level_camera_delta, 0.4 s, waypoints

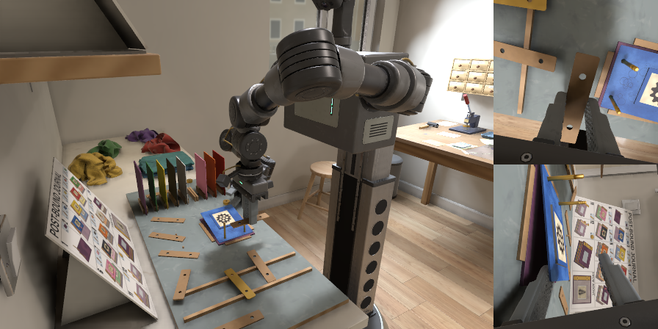R -62 486 926, -46 12 -88, 10 -98 -19, 52. L 3 441 741, 0 100 -1, -47 1 88, 23. Base. Camera 1371, 0 36 93, 100 1 0

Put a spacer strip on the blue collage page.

R500499504500500500502 L495501504500500500477 B500500500
